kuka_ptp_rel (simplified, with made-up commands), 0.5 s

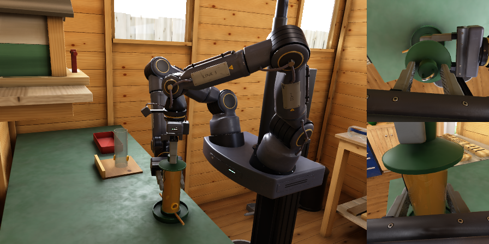R joints 0 63 9 109 106 46 1, 456 105 107, 24 94 -25, 97 -24 0, 57. L joints 4 35 34 98 -40 68 -158, 455 102 205, 0 0 -100, -41 -91 0, 43. Torso joints 539. Base. Camera 816 827 550, -46 -85 -28, -88 46 5

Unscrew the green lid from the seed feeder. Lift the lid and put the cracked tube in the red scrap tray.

R: GRIP(51.8)
L: PTP_REL {A1 -0.30, A2 -0.20, A3 -0.50, A4 0.04, A5 0.35, A6 -0.11, A7 2.15}
L: GRIP(0.0)
